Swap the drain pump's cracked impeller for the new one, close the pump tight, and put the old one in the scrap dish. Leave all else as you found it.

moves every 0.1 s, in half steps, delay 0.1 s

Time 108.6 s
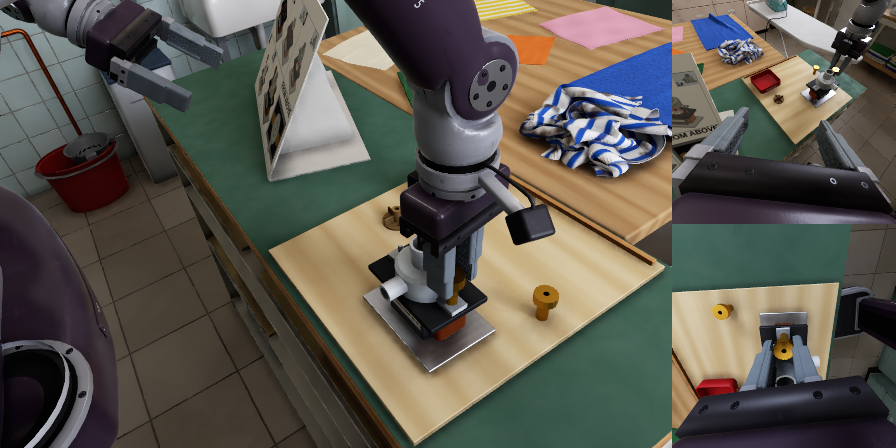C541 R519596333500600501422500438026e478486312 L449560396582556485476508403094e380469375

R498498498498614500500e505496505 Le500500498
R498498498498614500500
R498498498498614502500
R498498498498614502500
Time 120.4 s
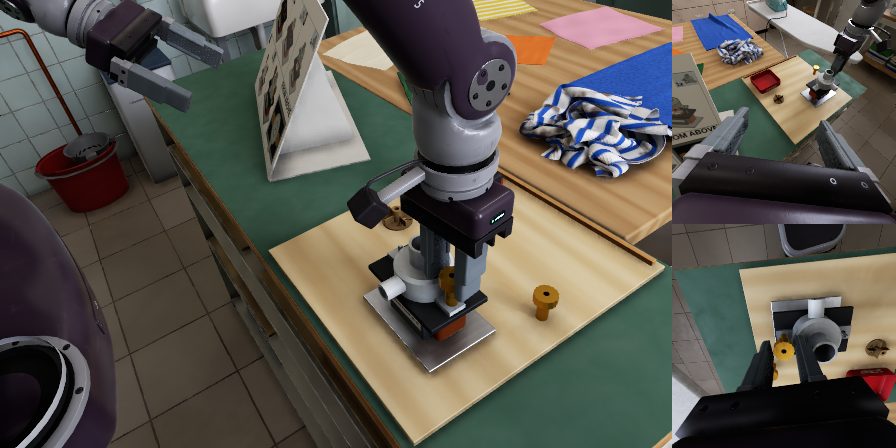C541 R519597333500600500440500580032e478487313 L449560396582556485476508403094e380470374

hold
R498498500500502500468
hold
hold
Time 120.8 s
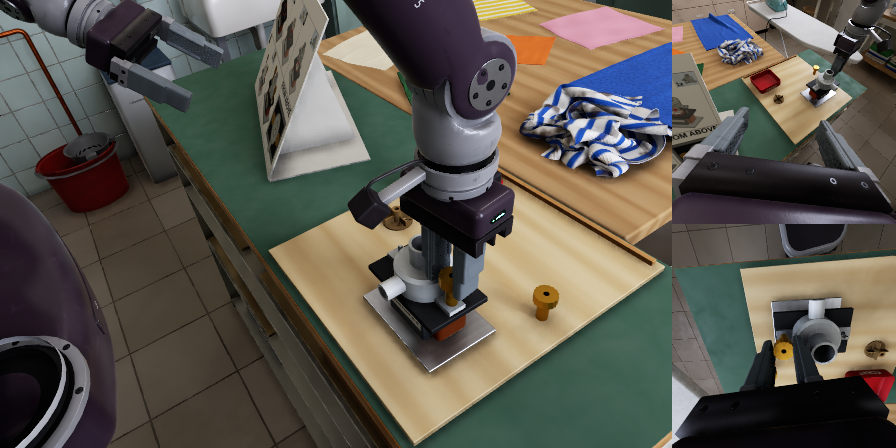C541 R519597333500600500439500579027e478487313 L449560396582556485476508403094e380470374

hold
R498498500502508500500
R498498500500546500500
R498498500500586500500
R498500500500608500500
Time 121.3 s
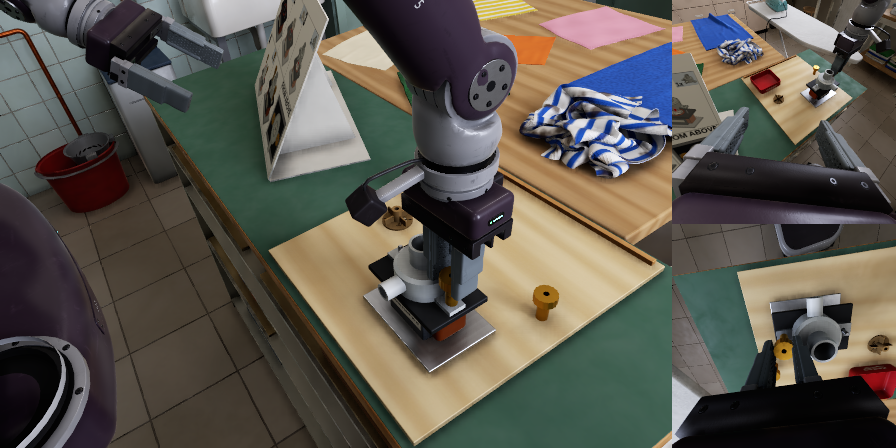C541 R519597333500600500451500587026e478487313 L449560396582556485476508403094e380470374

R498500500500612498500
R498500498498612500500
R498500498498614500500
R498500498500614500500
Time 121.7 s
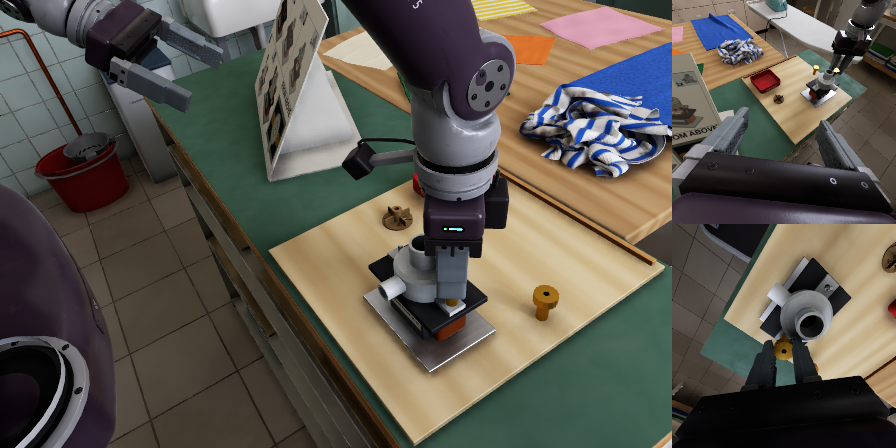C541 R519597333500600500528500596026e478487313 L449560396582556485476508403094e380470374

R498500498500612500500
R498500498498612500500
R498500498498614500500
R498500498498614500500
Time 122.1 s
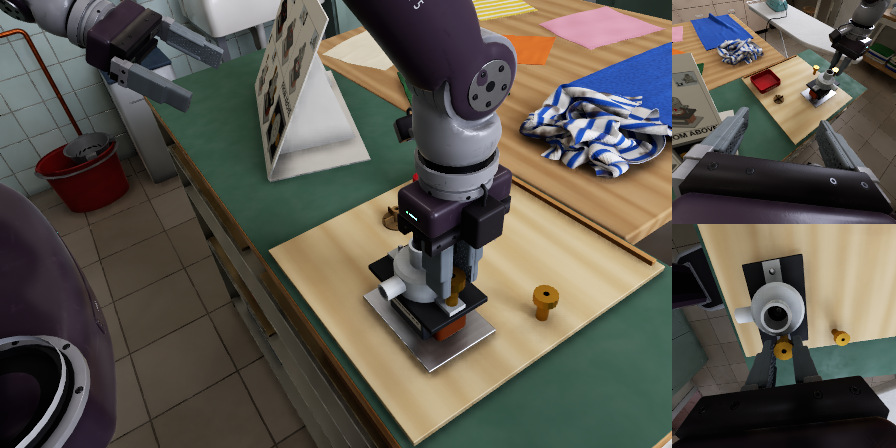C541 R519597334500600500590500544026e478487313 L449560396582556485476508403094e380470374

R498500498500616500500
R496498499500616500500
R496498499498606502500
R496498499498568502500
